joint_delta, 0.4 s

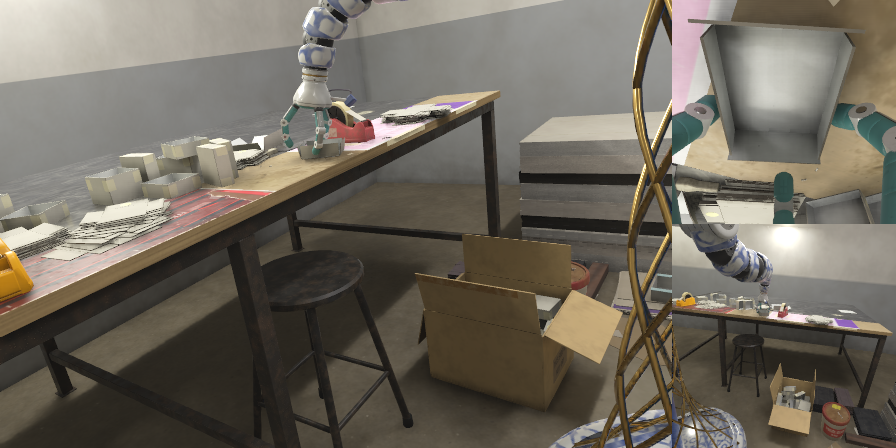R joints -21 29 -18 1 4 -25 -80, 686 478 814, 7 25 -97, -71 69 13, 85, tips 0 -60 146, 40 24 146, -39 22 146. Torso joints 473. Camera -535 587 1009, 94 -11 -32, -17 -97 -15

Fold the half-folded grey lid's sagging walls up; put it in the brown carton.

R515500490500499500505480t500505500i494496500m504498500
